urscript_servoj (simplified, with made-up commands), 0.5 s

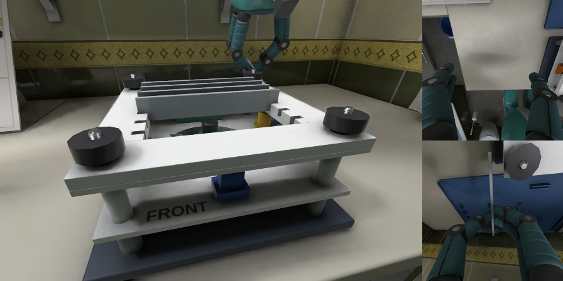R joints 107 62 -68 119 70 -93 -11, 529 -138 844, 37 -9 -93, -1 99 -10, 0, tips 0 -9 145, 12 8 146, -12 7 146. L joints 75 82 -18 131 -77 110 -21, 382 269 903, 0 0 -100, 0 -100 0, 126, tips 0 75 145, 12 -74 147, -12 -74 147. Torso joints 350. Base. Head -8 29. Camera 181 -13 896, 86 -12 -49, -14 -99 0
right: servoj([1.8715, 1.0738, -1.1903, 2.0692, 1.2163, -1.6227, -0.1943])
right: rq_move(255)
right: set_thumb([0.000, -0.009, 0.145])
right: set_index([0.012, 0.008, 0.146])
right: set_middle([-0.012, 0.007, 0.146])
left: servoj([1.3008, 1.4280, -0.3185, 2.2862, -1.3360, 1.9231, -0.3718])
left: rq_move(0)
left: set_thumb([0.000, 0.075, 0.145])
left: set_index([0.012, -0.074, 0.147])
left: set_middle([-0.012, -0.074, 0.147])
set_torso([0.350])
set_base([0.000, 0.000, 0.0000])
set_head([-0.1381, 0.5113])

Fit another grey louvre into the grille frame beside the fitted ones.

right: servoj([1.9940, 1.0423, -1.1529, 2.1269, 1.5245, -1.6925, -0.7079])
right: set_thumb([0.000, 0.001, 0.140])
right: set_index([0.012, 0.001, 0.143])
right: set_middle([-0.012, -0.001, 0.143])
left: servoj([1.2904, 1.4261, -0.3223, 2.2873, -1.3450, 1.9175, -0.3750])
set_torso([0.353])
